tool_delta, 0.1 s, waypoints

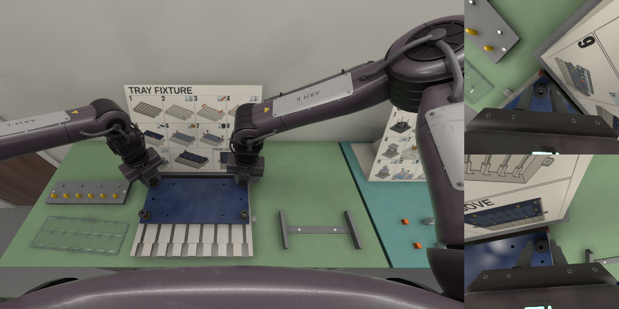R 41 588 313, 0 100 -1, 99 0 -12, 34. L -277 588 315, 0 100 -1, 72 1 69, 34. Base. Head 0 54. Camera 670, 0 81 58, 100 0 0

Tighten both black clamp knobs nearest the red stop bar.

R500499500499501416500 L500500501500499416501 B500500500 E499500
